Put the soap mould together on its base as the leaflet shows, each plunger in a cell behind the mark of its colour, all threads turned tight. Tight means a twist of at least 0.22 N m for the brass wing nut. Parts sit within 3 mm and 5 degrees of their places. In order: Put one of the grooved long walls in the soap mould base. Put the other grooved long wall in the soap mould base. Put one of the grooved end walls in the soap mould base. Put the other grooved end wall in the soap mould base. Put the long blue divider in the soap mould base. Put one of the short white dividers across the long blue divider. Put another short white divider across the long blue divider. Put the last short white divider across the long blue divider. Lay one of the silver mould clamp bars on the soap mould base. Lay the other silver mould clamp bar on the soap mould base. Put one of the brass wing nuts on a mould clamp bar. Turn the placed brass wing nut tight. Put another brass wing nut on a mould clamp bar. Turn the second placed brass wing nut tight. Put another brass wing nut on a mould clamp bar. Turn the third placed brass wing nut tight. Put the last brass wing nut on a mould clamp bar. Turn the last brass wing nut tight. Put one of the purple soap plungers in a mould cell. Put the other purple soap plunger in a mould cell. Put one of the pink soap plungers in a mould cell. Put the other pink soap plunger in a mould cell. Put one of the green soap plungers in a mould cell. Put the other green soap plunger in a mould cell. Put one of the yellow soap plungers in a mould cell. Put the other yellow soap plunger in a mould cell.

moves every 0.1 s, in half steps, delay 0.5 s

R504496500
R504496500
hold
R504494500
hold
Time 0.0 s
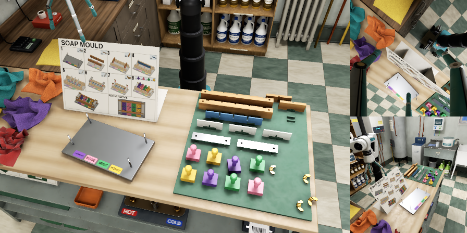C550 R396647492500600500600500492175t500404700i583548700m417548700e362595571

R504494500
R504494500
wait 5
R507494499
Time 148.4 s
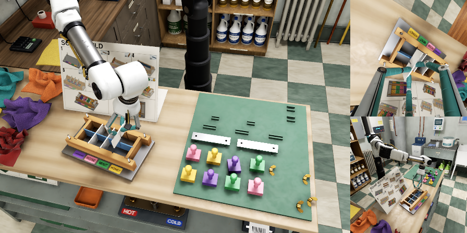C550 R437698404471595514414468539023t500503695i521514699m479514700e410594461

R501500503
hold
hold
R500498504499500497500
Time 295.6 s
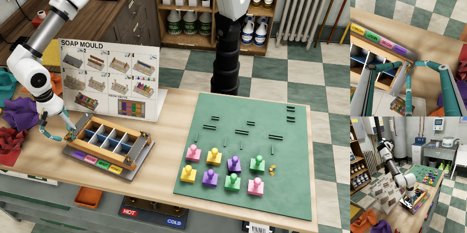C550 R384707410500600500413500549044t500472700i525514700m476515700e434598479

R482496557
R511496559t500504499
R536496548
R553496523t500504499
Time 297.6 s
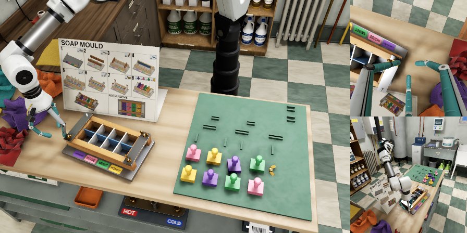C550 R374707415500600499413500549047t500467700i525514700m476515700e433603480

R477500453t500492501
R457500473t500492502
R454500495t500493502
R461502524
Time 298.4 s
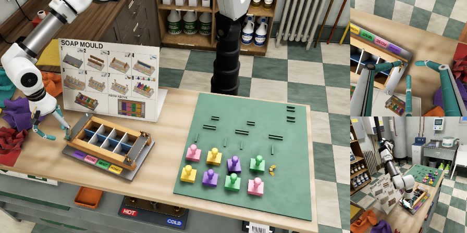C550 R378706410501600500413501549047t500467700i525514700m476515700e434603477

R560494507t500506499
R553496477
R533498455t500497500
R506500446t500494501
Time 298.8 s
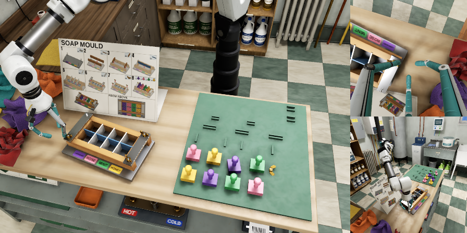C550 R374707415500600499413500549047t500467700i525514700m476515700e433603479

R480500452t500493501
R460500472t500492501
R453500493t500493502
R458502521t500497501
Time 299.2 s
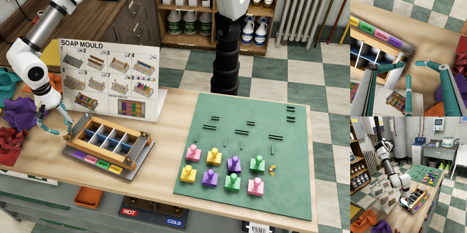C550 R381706416499600500413500549039t500478698i525514700m476515700e433596484

R474498545t500502500
R501496557t500505499
R529494554t500507499
R552494536t500508499
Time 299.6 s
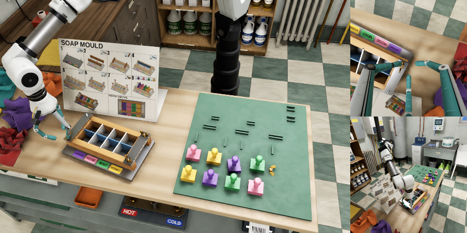C550 R378706410501600500413501549047t500468700i525514700m476515700e434602477

R561496511t500506499
R554496480t500502500
R536498457t500498500
R511500446t500495501
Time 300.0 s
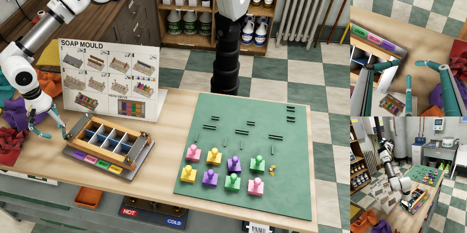C550 R374707415500600499413500549047t500467700i525514700m476515700e433604479

R484498452t500493501
R463498469t500492502
R461502483t500492502
R481504489
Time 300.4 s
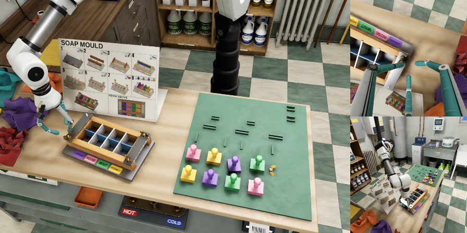C550 R381707416499600500413500549039t500478698i525514700m476515700e433596484

R505500498
R527498503t500503499
R534496508t500504499
Rt500503499
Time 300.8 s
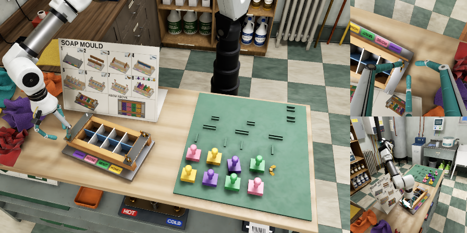C550 R379706410501600500413501549046t500469700i525514700m476515700e434602477

R517496505t500502500
hold
hold
R506496502
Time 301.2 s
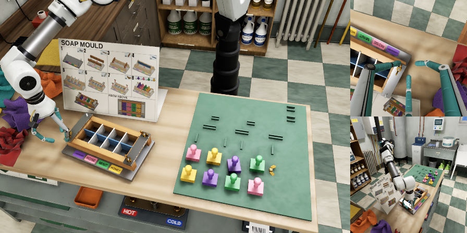C550 R378708409500600500413500549046t500469700i525514700m476515700e434604475

hold
Rt500505500i495497500m505497500
R507498505t500511500i490495500m509494500
Rt500503499i495498499m504497499
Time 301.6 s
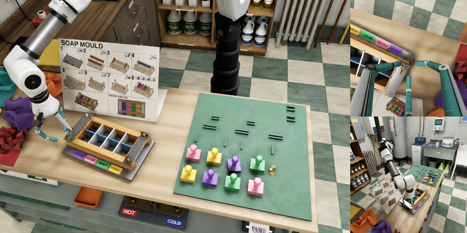C550 R381708410500600500413500549044t500471700i525514700m476515700e434601477

R510498502t500509497i488493496m512493496
R510498502t500516495i481489492m520489492
R511498500t500518495i480488492m520488492
R510498502t500512496i489494496m511494496
R508496501t500509498i494498499m505497499
R508496501500516500500t500504500i499502501m501499501
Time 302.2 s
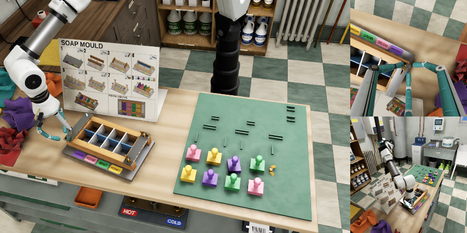C550 R381707410500600500413500549028t500478700i517510700m483510700e434600477

R507498505500554500500t500502501i501502502m498500502
R505498509500594500500t500500501i503503502m496500502
R504498511500620500500t500501500
R505498513500632500500i501502501
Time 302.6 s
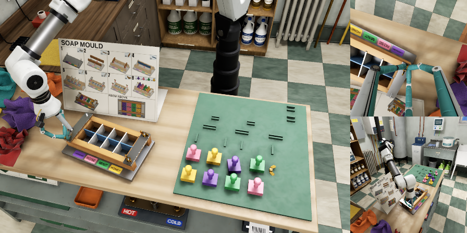C550 R382708409500600500413500549002t500487697i504500694m496503695e434600477

R506498511500636500500t500501500i501501501m494499502
R508498512500636500500i501501501
R509498510500638500500t500501500m493499502
R511498509500638500500t500501500i501501500m493499502
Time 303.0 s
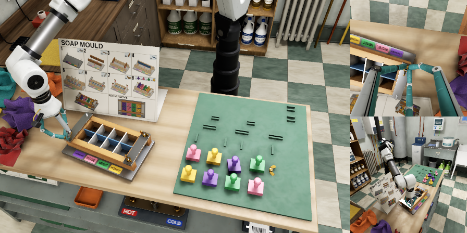C550 R383707409500600500426500567006t500487698i507503697m496506696e435599477

R511498509500638500500
R512498507500638500500
R510498507500638500500i501501501
R511500505500638500500
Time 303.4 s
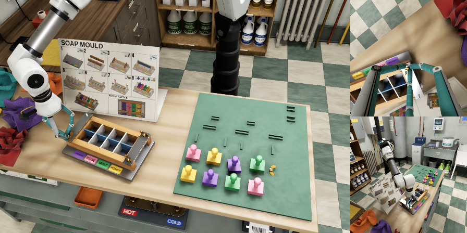C550 R383707411500600500498500600009t500486699i509505699m496507697e437594474

R512500503500638500500
R513500501500638500500
R511498500500638500500m494498502
R512500498501638498500
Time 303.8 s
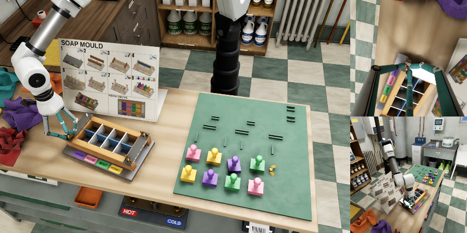C550 R384707411500600500560500580012t500484700i510506698m494508698e440591472

R510500498501638498500t500504499m492497502
R511500500501622498500
R510500502500584500500
R509500504501546498500t500503499i502501500m486497503
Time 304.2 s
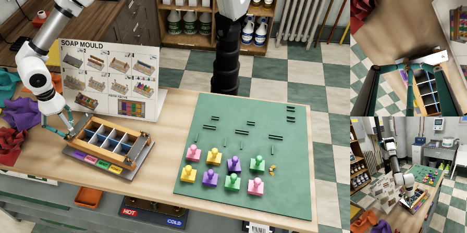C550 R385707411500600500598500518014t500482700i511507699m496509697e443587468

R508500506501520498500m485497503
hold
hold
R506496502500498500500
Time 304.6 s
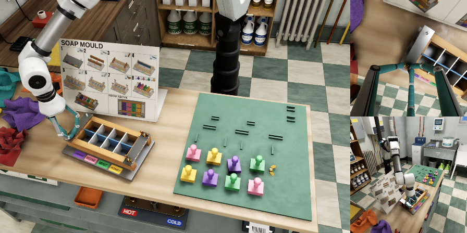C550 R386707410500600500585500447016t500481700i511507700m501511697e447586462

hold
hold
hold
hold
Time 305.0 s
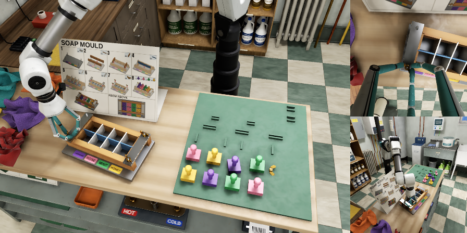C550 R386707410499600500574500432018t500480700i513508700m502511696e449585461

R505496504500496500500m485498503
R507494505500490500500t500503499i501501499m484499503
R508484508500484500500t500502499i502501500m483499504
R509476508500478500500t500501499i503502500
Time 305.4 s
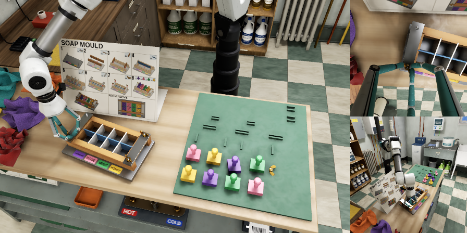C550 R386707410499600500574500433018t500480700i513508700m502511696e449585461

R521464507500470500500t500502499m482498504
R539454502500464500500t500504499m484501503
R566452494500454500500t500507498m485499502
R590460484500446500500t500503499m496499500
R617474477501434498500t500500501m502498500
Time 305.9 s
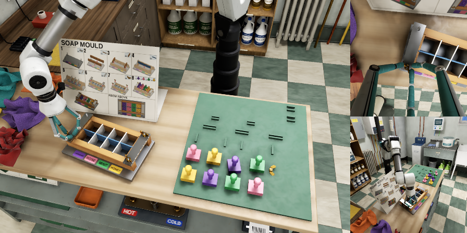C550 R386707410499600500578501438020t500479700i515508699m498511696e449585461

R636484472503424499500t500499501m505499500
R653492469503416499500
R660494467500414500500
R663496466501412498500
